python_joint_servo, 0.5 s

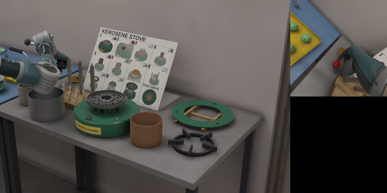R joints 60 24 -62 84 37 -72 42, 657 -19 62, 0 1 -100, 98 18 0, 13, tips 15 27 124, 16 66 126, 6 44 64, -10 41 57, -22 41 52. Torso joints 616. Base. Camera -741 -1520 840, 75 53 -40, 58 -81 1
arm.servo_j([1.050, 0.417, -1.076, 1.467, 0.648, -1.256, 0.728])
arm.gripper.move(0.013)
arm.move_thumb(0.015, 0.027, 0.124)
arm.move_index(0.016, 0.066, 0.126)
arm.move_middle(0.006, 0.044, 0.064)
arm.move_ring(-0.010, 0.041, 0.057)
arm.move_little(-0.022, 0.041, 0.052)
torso.move(0.616)
base.move(0.000, 0.000, 0.000)

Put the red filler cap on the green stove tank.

arm.servo_j([1.166, 0.498, -0.979, 1.650, 0.717, -1.544, 0.841])
arm.gripper.move(0.000)
arm.move_thumb(0.016, 0.039, 0.121)
arm.move_index(0.017, 0.054, 0.122)
arm.move_middle(0.006, 0.045, 0.063)
arm.move_ring(-0.010, 0.043, 0.055)
arm.move_little(-0.021, 0.042, 0.051)
